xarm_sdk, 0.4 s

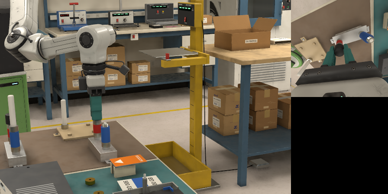R 913 -63 966, -1 0 -100, 91 -41 -1, 29. Base. Camera 2048 -702 1345, -79 57 -25, 59 81 -2
arm.set_servo_cartesian([913.4, -63.3, 966.5, -179.6, 0.1, 65.8])
arm.set_gripper_position(261)
base.move(0.0, 0.0, 0.0)

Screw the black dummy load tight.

arm.set_servo_cartesian([914.6, -62.2, 965.0, -179.8, 0.1, 61.7])
arm.set_gripper_position(0)
base.move(-0.1, 0.0, 0.0)
